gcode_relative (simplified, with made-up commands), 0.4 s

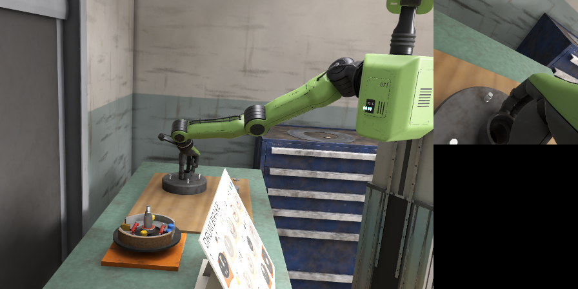R 380 -654 887, 0 0 -100, -81 -59 0, 48, tips 16 4 124, 24 69 126, 5 65 125, -10 43 55. Base. Camera 1133 757 1380, -52 -83 -22, -85 52 6

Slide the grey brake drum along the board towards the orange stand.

G91 G1 X0.0 Y0.0 Z0.0 A0.0 B0.0 C0.0 S77.4
M100 (thumb) -1.6 -1.5 0.4
M100 (index) 0.0 21.1 -1.0
M100 (middle) 1.1 25.5 0.7
M100 (ring) 0.0 -2.6 9.3
M100 (base) 0.1 0.0 0.0
